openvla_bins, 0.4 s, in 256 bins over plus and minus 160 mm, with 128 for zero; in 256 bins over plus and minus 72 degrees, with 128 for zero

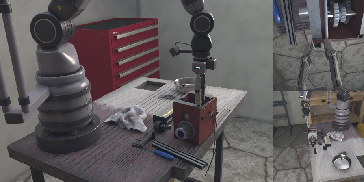R 174 15 793, 5 94 34, 48 -32 81, 19. Camera 441, -6 -94 -34

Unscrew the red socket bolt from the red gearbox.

128 128 128 133 212 158 55
